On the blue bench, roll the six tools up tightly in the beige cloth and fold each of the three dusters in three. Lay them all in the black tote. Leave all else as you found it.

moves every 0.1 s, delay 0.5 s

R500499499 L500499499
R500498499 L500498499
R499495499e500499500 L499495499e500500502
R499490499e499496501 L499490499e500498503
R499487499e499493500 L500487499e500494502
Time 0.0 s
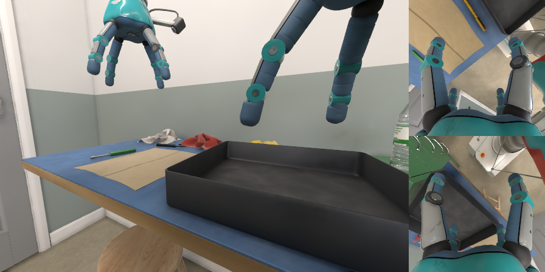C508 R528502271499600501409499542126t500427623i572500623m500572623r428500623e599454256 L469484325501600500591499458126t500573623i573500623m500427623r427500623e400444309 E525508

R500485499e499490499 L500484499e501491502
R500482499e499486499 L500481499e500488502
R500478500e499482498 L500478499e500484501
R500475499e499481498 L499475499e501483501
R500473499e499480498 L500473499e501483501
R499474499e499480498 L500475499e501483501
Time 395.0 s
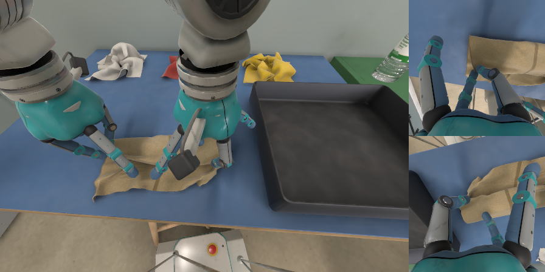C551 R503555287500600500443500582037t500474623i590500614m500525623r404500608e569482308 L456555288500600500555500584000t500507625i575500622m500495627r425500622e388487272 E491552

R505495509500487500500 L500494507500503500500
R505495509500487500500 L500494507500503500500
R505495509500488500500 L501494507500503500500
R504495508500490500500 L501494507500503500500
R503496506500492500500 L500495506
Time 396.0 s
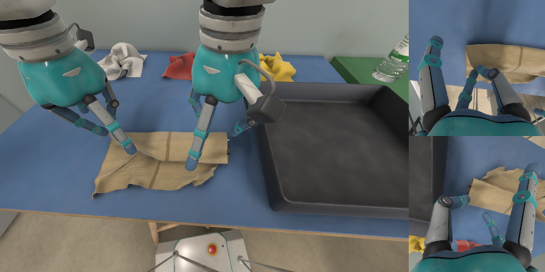C551 R508548296500600500411500545036t500475623i591500613m500525623r404500608e575473310 L457549297500600500562500578000t500507625i575500622m500495627r425500622e389482274 E491552

hold
R500500499500499500500t500505500i505500495m500496500
R501503498500497500500
R502506497500495500500t500505500m500496500
R503509497500492500500t500504500m500496500
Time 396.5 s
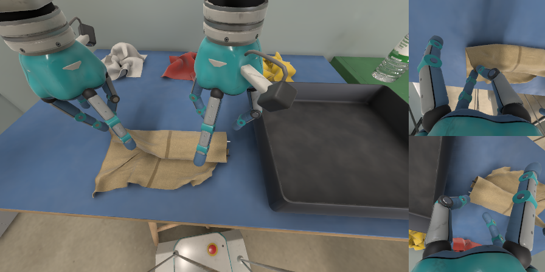C551 R509547297500600500408500540036t500475623i591500613m500525623r404500608e576472310 L456548298500600500563500578000t500507625i575500622m500495627r425500622e389482275 E491552

R503511497500490500500t500503499i504500497m500496499
R503512496500489501500t500501500i504500496m500498500
R503512496501490501500t500504498i503500497m500495498
R503511497501490500500t500500501i502500498m500499501
R502511497500492500500t500503498i501500500m500495498r500500501
R502512498500496500500t500498501i501500499m500501501
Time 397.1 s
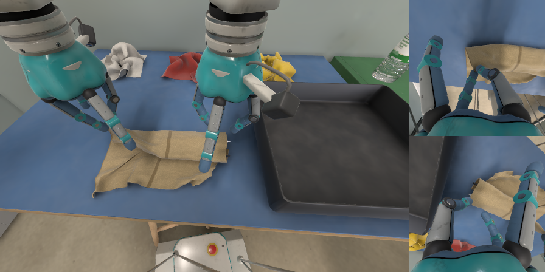C551 R510551296500600500405501530025t500482623i592500612m500520623r404500608e576475310 L456548298500600500563500578000t500507625i575500622m500495627r425500622e389482275 E491552

R501512499
R500511500500500500500
R500509499
R500506499i502500498
R500503500i502500498
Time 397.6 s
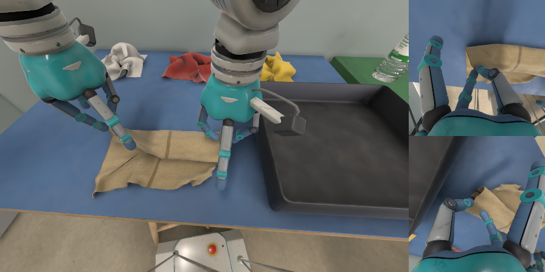C551 R511559295500600500401500513018t500484622i596500609m500515622r403500608e576478309 L456548298500600500563500578000t500507625i575500622m500495627r425500622e389482275 E491552

Ri502500498m500503501
R501501499i502500498m500504502
R501501499i502500498
Ri504500496m500505503
Rm500506503
